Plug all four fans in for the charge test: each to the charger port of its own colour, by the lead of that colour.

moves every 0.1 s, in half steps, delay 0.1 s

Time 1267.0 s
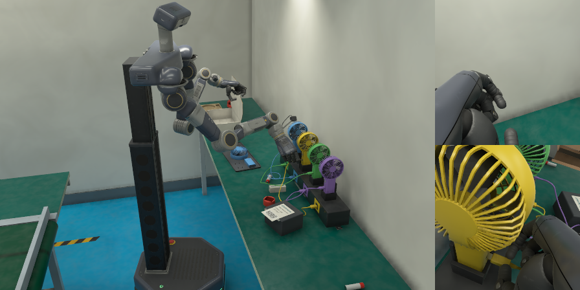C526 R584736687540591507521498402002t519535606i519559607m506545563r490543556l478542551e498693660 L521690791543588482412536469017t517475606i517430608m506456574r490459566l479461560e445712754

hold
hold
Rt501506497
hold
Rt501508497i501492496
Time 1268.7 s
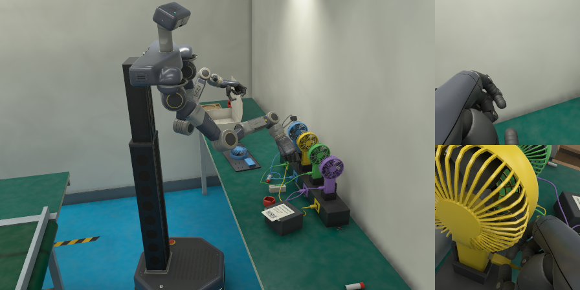C526 R584736688540591507521498402001t519536606i518559607m506546563r490543556l478542551e498692660 L521690791543588482412536469017t517475606i517430608m506456574r490459566l479461560e445712754

R506498498500496500500
R508498500
R508500500500498500500t503525482
R508498500
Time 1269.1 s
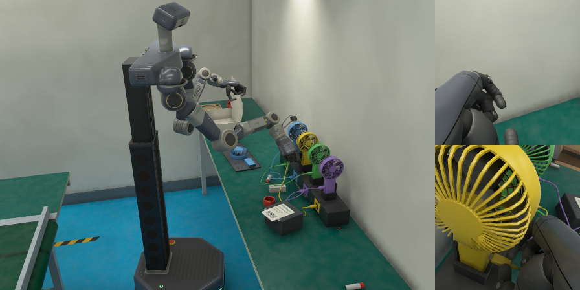C526 R585736688540591508523498403001t519536606i518559607m506546563r490543556l478542551e498692660 L520690791543588482412536469017t517475606i517430608m506456574r490459566l479461560e445712754

R508498500
hold
hold
hold
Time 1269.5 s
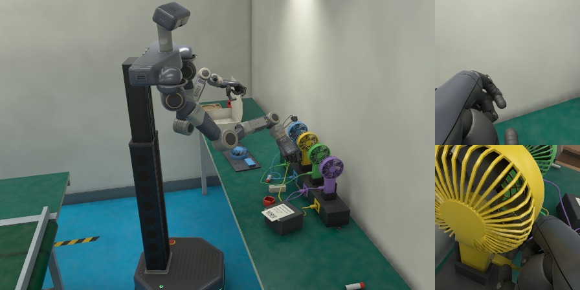C526 R585736688539592508524498403001t519536607i518559607m506546563r490543556l478542551e499692660 L520690791543588482412536469017t517475606i517430608m506456574r490459566l479461560e445712754

R508496500499498498500t504526480
R508498500499496498500t504527479i506476481
R508498500500496500500
R510498499
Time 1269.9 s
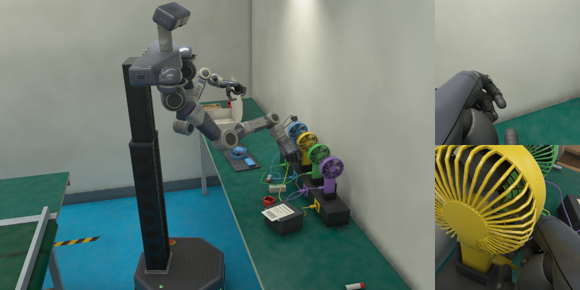C526 R586736688540591508525498403001t519536607i518559607m506546563r490543556l478542551e499692660 L521690791543588482412536469017t517475606i517430608m506456574r490459566l479461560e445712754

R511498501
R511498501
R513498501
hold
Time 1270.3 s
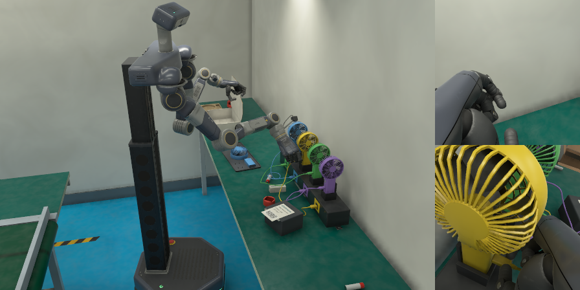C526 R586736688539592508526498403001t518536607i518559607m506546563r490543556l478542551e499692660 L520690791543588482412537469017t517475606i517430608m506456574r490459566l479461560e445712754

R508500500500498500500
hold
hold
R500500500t503522485i504481487
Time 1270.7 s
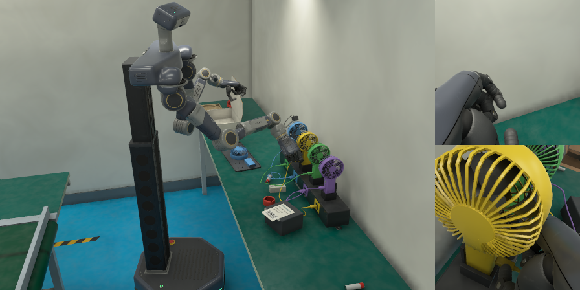C526 R587735688540591509527498404001t519536607i518559607m506546563r490543556l478542551e499691660 L520690791543588482412536469017t517475606i517430608m506456574r490459566l479461560e445712754

R499500498t501508496i501493497
R499500498t500499500i500501500
R498498499t500498500i500502500
R491494496t500496500i499504500
